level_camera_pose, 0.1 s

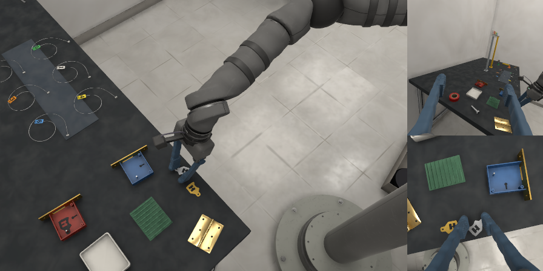R -61 780 327, -28 94 -21, -60 0 80, 28. L 71 525 -46, -93 7 36, 36 1 93, 124. Camera 799, 0 87 49, 100 0 0
R485695332472594479440500580028 L518631239407507536536501593124

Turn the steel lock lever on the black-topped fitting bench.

R485696331476593473424500565028
